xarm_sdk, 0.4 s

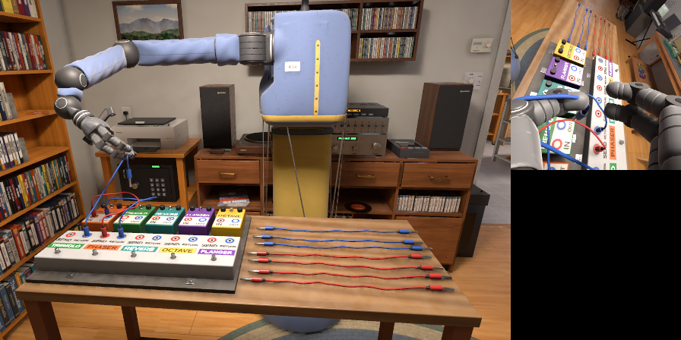R 680 -554 272, 20 82 -53, 90 5 43, 19, tips 0 -20 155, 15 22 160, -15 22 160. Base. Camera 1540 -41 537, -94 -13 -33, -13 99 -1
arm.set_servo_cartesian([679.7, -554.4, 272.2, 140.9, -46.8, 124.1])
arm.set_gripper_position(107)
arm.move_thumb(0.0, -19.9, 155.4)
arm.move_index(15.2, 21.6, 160.3)
arm.move_middle(-15.2, 21.8, 159.8)
base.move(0.0, 0.0, 0.0)

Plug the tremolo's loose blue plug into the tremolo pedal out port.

arm.set_servo_cartesian([699.4, -442.2, 281.1, 137.6, -31.9, 138.5])
arm.set_gripper_position(137)
arm.move_thumb(0.0, -25.8, 158.5)
arm.move_index(15.2, 21.5, 160.3)
arm.move_middle(-15.2, 22.1, 159.9)
base.move(0.0, 0.1, 0.0)
